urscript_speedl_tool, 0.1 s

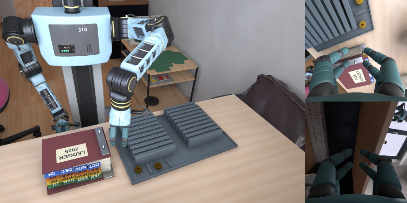R -386 816 772, 38 -13 -91, 8 -98 18, 16, tips 19 -16 131, 19 17 131, -19 16 131, -19 -16 131. L -80 548 533, -6 100 -4, 5 -4 -100, 34, tips 19 25 131, 19 -25 131, -19 -25 131, -19 25 131. Base. Camera 1438, 4 59 81, 100 -6 0

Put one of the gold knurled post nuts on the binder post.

speedl(in_tool([0.000, 0.000, 0.000, 0.00, 0.00, 0.00]), a=5) # right
rq_move(217) # right
set_thumb([0.000, 0.000, 0.000]) # right
set_index([0.000, 0.000, 0.000]) # right
set_middle([0.000, 0.000, 0.000]) # right
set_ring([0.000, 0.000, 0.000]) # right
speedl(in_tool([0.072, 0.124, 0.059, -0.09, -0.13, -1.87]), a=5) # left
rq_move(178) # left
set_thumb([0.000, 0.000, 0.000]) # left
set_index([0.000, 0.000, 0.000]) # left
set_middle([0.000, 0.000, 0.000]) # left
set_ring([0.000, 0.000, 0.000]) # left
set_base([0.000, 0.000, 0.00])
